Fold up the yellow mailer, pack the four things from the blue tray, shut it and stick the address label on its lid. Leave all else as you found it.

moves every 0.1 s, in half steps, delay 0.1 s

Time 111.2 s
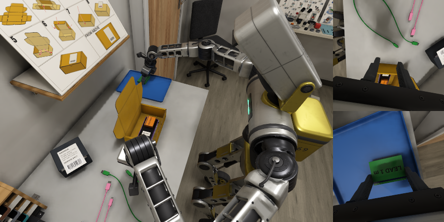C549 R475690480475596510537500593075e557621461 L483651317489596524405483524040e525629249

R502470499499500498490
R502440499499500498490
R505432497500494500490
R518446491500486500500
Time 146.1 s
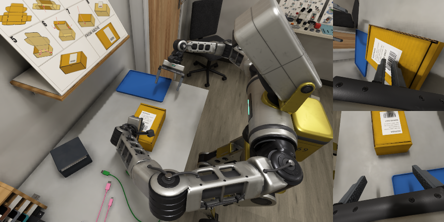C549 R508662433472581448405482524110e592629478 L480672375522567571480574436014e507607282

L500500500500500500500
L501480502
L499460496
L496452485
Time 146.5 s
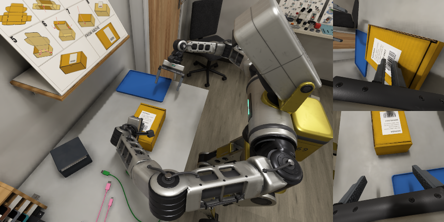C549 R508662433472581448405483524110e592629478 L480671375522567571480574436014e507607282

L495464483
L498484492
hold
hold
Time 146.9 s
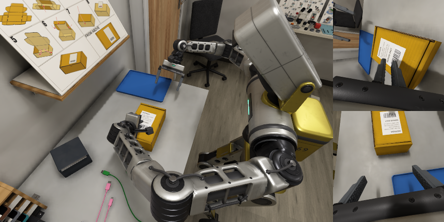C549 R508662433472581448405482524110e592629478 L479663372522567571480574436014e508603279

L500500500
L507500480500514506508
L518502442497538519500
L525504415495554526500e515490463
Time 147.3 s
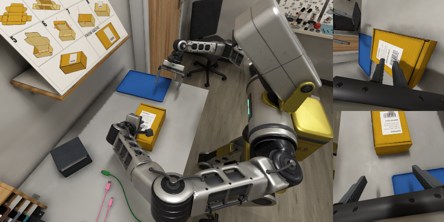C549 R508662433472581448405483524110e592629478 L480664369525568569472573438022e508603278

L527504406495558528500e517486462
L527506406493560529500
L527508406493562529500
L525510405493560529500
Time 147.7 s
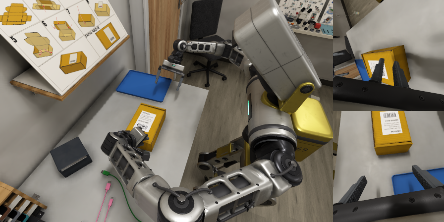C549 R508662433472581448405483524110e592630478 L486665348536578552433560456022e512601269

L525514405494560531500
L525520405493562529500
L523524405493560529500
L521526406495560528500e533496454
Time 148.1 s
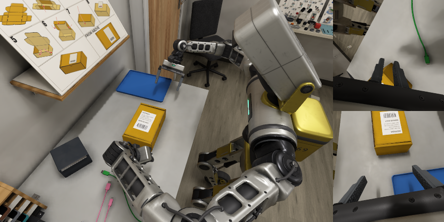C549 R508662433472581448405482524110e592629478 L491668327536588531409540492022e517600260

L521528408495560528500e539500451
L519530408493560529500e542524446
L519532406493560529500e551530441
L517530409493558529500e557524443
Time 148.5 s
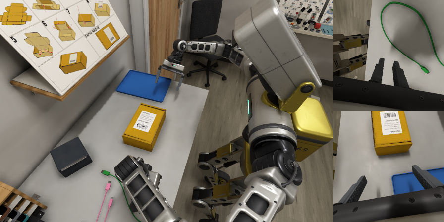C549 R508662433472581448405482524110e592629478 L496674307525596513408519534022e526602248

L518530411493560529500e566532443
L515528415495556528500e575536445
L515528422496550524500
L510530444494538518500
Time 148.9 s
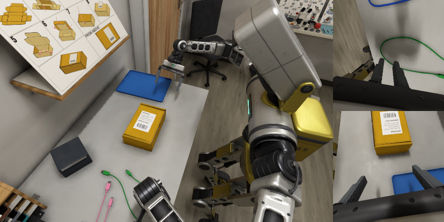C549 R508662433472581448405483524110e592629478 L500681287507600502428503570022e541609235

L504534470497522511500
L501530487499510504500
hold
L502502499
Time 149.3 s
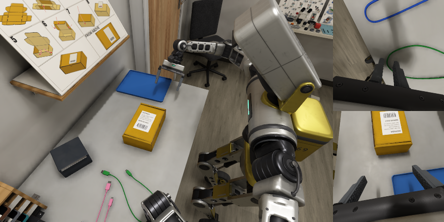C549 R508662433472581448405483524110e592629478 L501687281500600500440500580022e549613231

hold
L500500500
L500506500
L500518500
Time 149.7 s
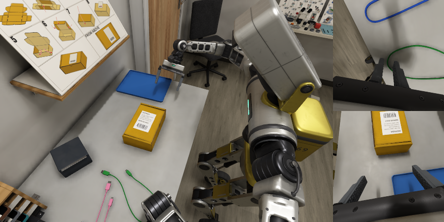C549 R508662433472581448405482524110e592629478 L501687281500600500440500580022e549613231

L502524499
L502526499
L502520499
hold
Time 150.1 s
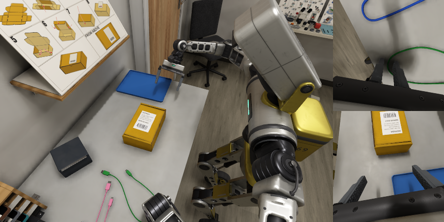C549 R508662433472581448405482524110e592629478 L501693281500600500440500580022e548613231

hold
L500502500500500500478
hold
hold
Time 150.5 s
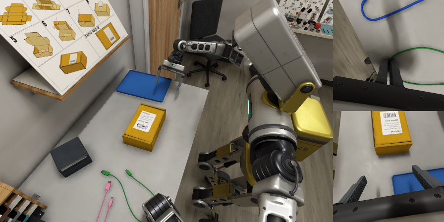C549 R508662433472581448405482524110e592629478 L501693281500600500440500580002e548614231

hold
L500500500
L500486506500498500500
L501474518500494500500
L503474536500486500500
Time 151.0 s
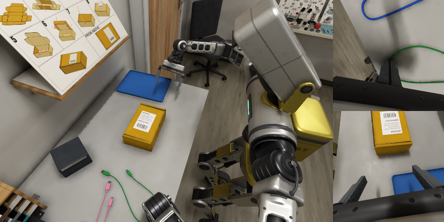C549 R508662433472581448405483524110e592629478 L501691282500600500438500579002e548613231

L507482552500474500500
L515490566500464500500
L522494575500460500500
L530498573500458500500
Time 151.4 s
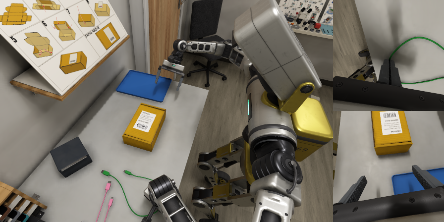C549 R508662433472581448405482524110e592629478 L504687294500600500423500564002e541611235

L536506567502458499500
L538510556502464499500
L535512547502472499500
L525520531500482500500
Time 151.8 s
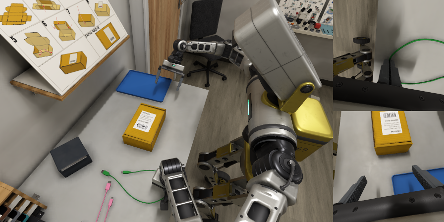C549 R508662433472581448405482524110e592629478 L511689307500600500409500542002e531610242

L516524514500492500500
L507516504
hold
hold
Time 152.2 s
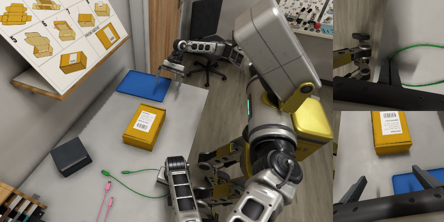C549 R508662433472581448405482524110e592629478 L514693311500600500406500534002e528612245

L500500500500500500528
hold
hold
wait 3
L499496498
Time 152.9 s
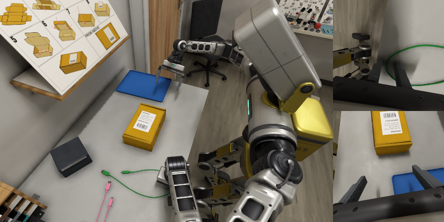C549 R508662433472581448405482524110e592629478 L514693311500600500406500534030e528612245

L499470498
L499444498
L496442493
L489450482
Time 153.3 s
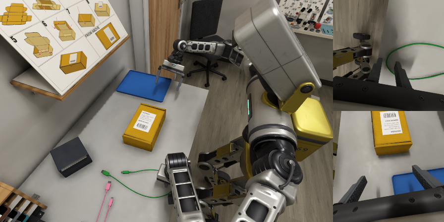C549 R508662433472581448405482524110e592629478 L514686311500600500406500534030e529610244

L477452467
L466448449
L461444438
L457440433
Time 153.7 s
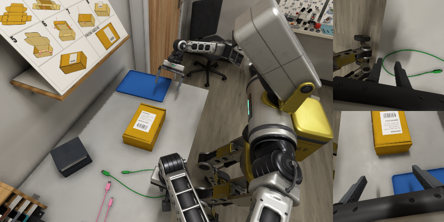C549 R508662433472581448405482524110e592629478 L509673302500600500406500534030e537608238

L457440431
L460444436
L475466461
hold
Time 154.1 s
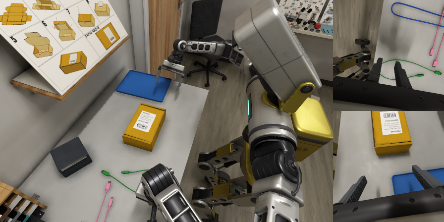C549 R508662433472581448405482524110e592629478 L500660288500600501406500534030e546609232

hold
hold
L500500500
hold
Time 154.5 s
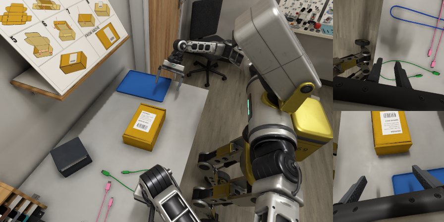C549 R508662433472581448405483524110e592629478 L499660287500600500406500534030e546609232

hold
hold
hold
hold
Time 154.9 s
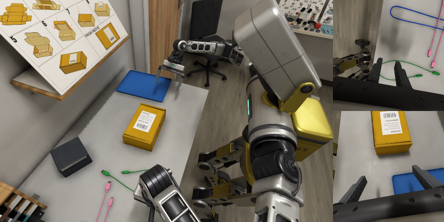C549 R508662433472581448405482524110e592629478 L499660287500600500406500534030e546609232

hold
hold
hold
hold
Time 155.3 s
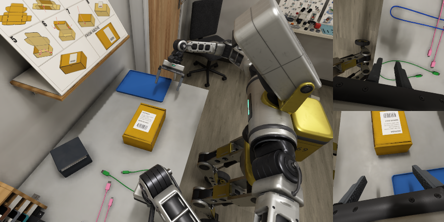C549 R508662433472581448405482524110e592629478 L499660287500600500406500534030e546609232

done
